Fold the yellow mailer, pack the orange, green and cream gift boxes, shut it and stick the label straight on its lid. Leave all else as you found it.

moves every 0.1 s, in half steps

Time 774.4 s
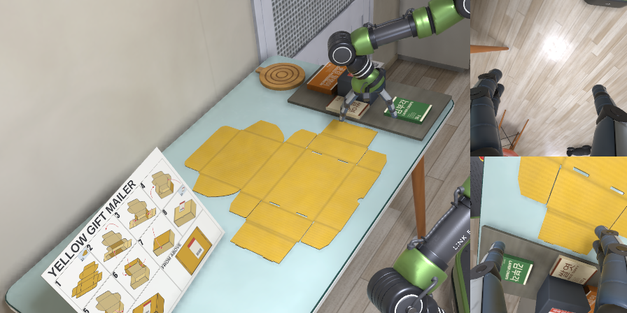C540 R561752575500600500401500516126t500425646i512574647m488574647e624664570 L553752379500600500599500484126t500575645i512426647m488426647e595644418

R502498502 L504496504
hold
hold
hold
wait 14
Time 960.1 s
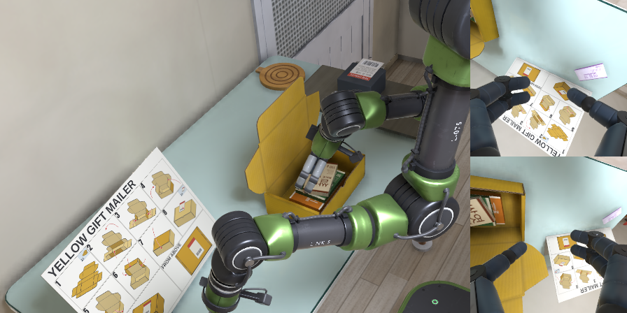C540 R508723483455589493469477408061t500461638i512538639m488538639e607684506 L459721409485583553460544420048t500533629i512468631m488468631e555687423

B497521500
B499510500
hold
hold
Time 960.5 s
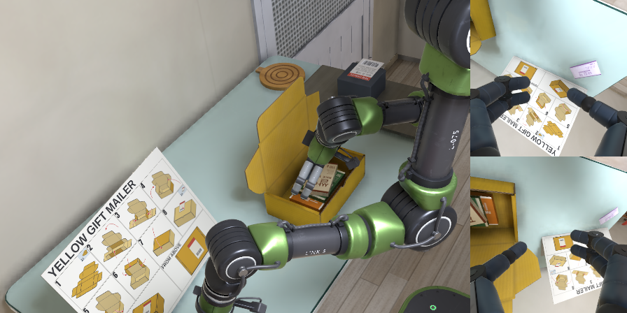C540 R506723480455589493469477408061t500461638i512538639m488538639e605684501 L457721406485583553460544420048t500533629i512468631m488468631e553687418

hold
hold
hold
R517502534480516504500t500501499i500499499m500499499 L511504527522486500500
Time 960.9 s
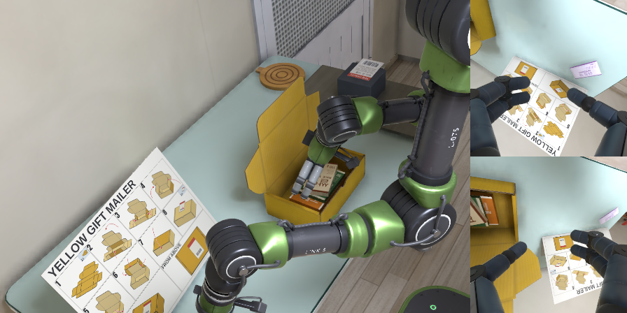C540 R506723480455589493469476408060t500461638i512538639m488538639e604684501 L457721406485583553460544420048t500533629i512468631m488468631e552686418

R533504575458530506500t500501500i500500499m500499500 L522506558542470498500
R548506606442544508500t500503500i500498500m500497500 L532508585558458494500
R551504612440548508500t500501499i500501500m500500499 L535508591561456490500
R548506606442552508500t500503499i500498499m500498499 L535510589563458484500
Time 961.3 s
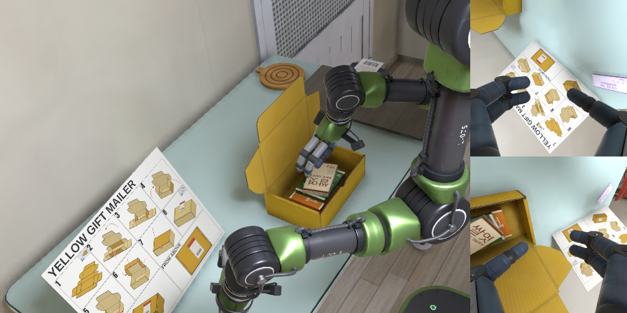C540 R512724494449583479452452426057t500463637i512537639m488536639e615686508 L461722418474567570477566429048t500533629i512468631m488468631e559687420

R544506600444552505500t500500497i500499497m500499497 L530512585562458480500
R541506596446554505500t500502499i500498499m500498499 L528512584562460474500
R541506594446556505500t500500497i500499497m500499497 L528512586561462470500
R543506594448556505500t500502500i500499500m500499500 L530512587559466466500
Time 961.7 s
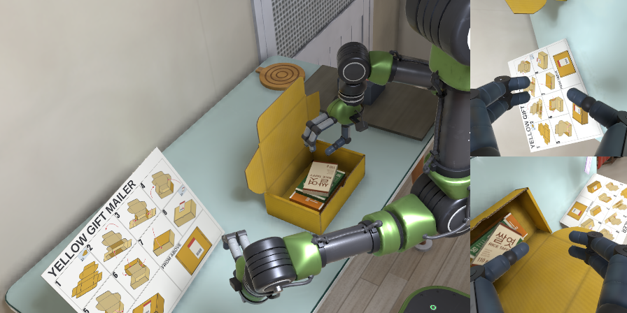C540 R519725513437572471435430470053t500464635i512535636m488535636e626687511 L465724435461540583506591459048t500533629i512468631m488468631e567687423

R543508592448556505500t500499499i500501500m500501500 L531510589559468462500
R543506590448558505500t500502500i500499500m500499500 L531510589556470458500
R540506587448558507500t500500497i500499497m500499497 L531510589556472454500
R538506585450558507500t500502499i500498499m500499499 L531512591553476449500
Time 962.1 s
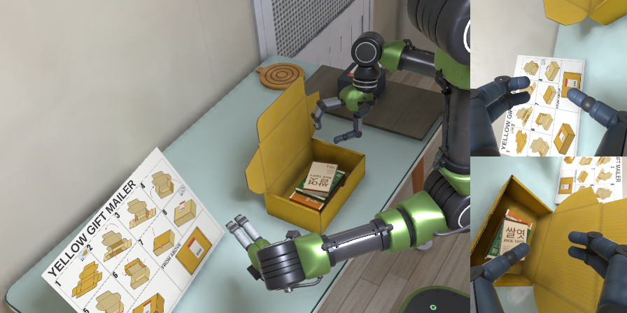C540 R526726529425560473435426515051t500465633i512534635m488534635e633687508 L470726451453522586534594495048t500533629i512468631m488468631e573687424

R538508583451558509500t500500497i500499497m500500497 L531510591551480445500
R538508581451556509500t500502500i500499500m500499500 L531510593549484441500
R538506581449556511500t500499500i500501500m500501500 L529510594544488439500
R538506579449556513500t500500499i500500499m500500499 L529508596542492438500
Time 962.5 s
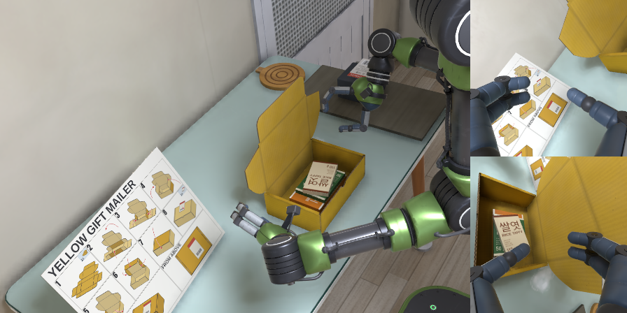C540 R532727543415550484451434557051t500466633i512534634m488534634e635687505 L475727467451514586563574524048t500533629i512468631m488468631e575686423

R538506579449556515500t500499500i500501500m500501500 L527508596538496434500
R538506579449556515500t500502499i500498499m500498499 L519506597536498432500
R536506581447554517500t500501498i500499498m500499498 L507506596532500431500
R534506583448554519500t500502499i500499499m500498499 L487502592529502429500
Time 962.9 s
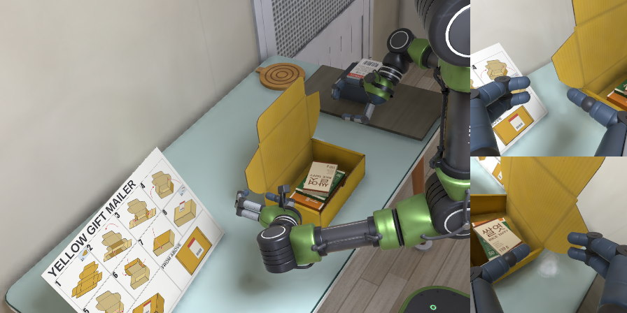C540 R537728555408540497476451584049t500467632i512533633m488533633e634687502 L478729482454515587583542537048t500533629i512468631m488468631e571687421

R524506584446550521500t500504498i500497499m500497499 L468500589527502427500
R496506579442542524500t500499499i500500499m500500499 L458496586523504427500
R461504572438532524500t500499499 L460496582519504430500
R425502553432520525500 L473496557511504451500
